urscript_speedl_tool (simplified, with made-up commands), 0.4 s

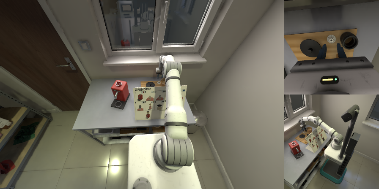R 200 711 796, 0 100 -1, 100 0 5, 34. Base. Camera 1600, 0 79 62, 100 0 0

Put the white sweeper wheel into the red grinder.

speedl(in_tool([0.005, -0.003, 0.083, 0.00, 0.00, 0.00]), a=5)
rq_move(176)
set_base([0.000, 0.000, 0.000])
